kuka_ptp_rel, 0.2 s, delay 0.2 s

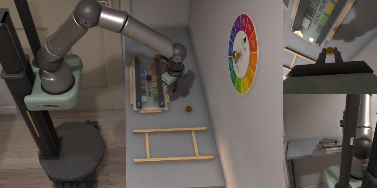R joints 28 34 19 91 -12 57 -133, 579 -140 98, 0 0 -100, 80 61 0, 26. Torso joints 457. Base. Camera 406 -1027 1103, 3 66 -75, 100 -4 0

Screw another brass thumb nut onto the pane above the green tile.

PTP_REL {A1 5.35, A2 -0.43, A3 5.25, A4 3.27, A5 -3.28, A6 -1.35, A7 -13.98}
GRIP(14.3)
